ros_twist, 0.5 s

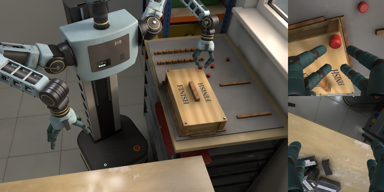R 363 -304 207, 0 0 -100, 0 100 0, 112, tips 19 -66 131, 19 66 131, -19 66 131, -19 -66 131. L 250 457 137, 25 -21 -95, 61 79 -2, 32, tips 18 25 130, 19 -23 131, -19 -16 129, -19 16 130. Base. Camera 956 -367 980, -58 38 -72, 53 85 2

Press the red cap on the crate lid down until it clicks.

right_twist: {linear: {x: 0.000, y: 0.000, z: 0.000}, angular: {x: 0.00, y: 0.00, z: 0.00}}
right_gripper: {position: 0.112}
right_thumb: {thumb_x: 0.000, thumb_y: 0.000, thumb_z: 0.000}
right_index: {index_x: 0.000, index_y: 0.000, index_z: 0.000}
right_middle: {middle_x: 0.000, middle_y: 0.000, middle_z: 0.000}
right_ring: {ring_x: 0.000, ring_y: 0.000, ring_z: 0.000}
left_twist: {linear: {x: 0.025, y: 0.032, z: -0.013}, angular: {x: 0.00, y: 0.00, z: 0.00}}
left_gripper: {position: 0.034}
left_thumb: {thumb_x: 0.000, thumb_y: -0.005, thumb_z: 0.002}
left_index: {index_x: 0.000, index_y: 0.004, index_z: 0.002}
left_middle: {middle_x: 0.000, middle_y: -0.003, middle_z: 0.000}
left_ring: {ring_x: 0.000, ring_y: 0.005, ring_z: 0.000}
cmd_vel: {linear: {x: 0.000, y: 0.000}, angular: {z: 0.000}}
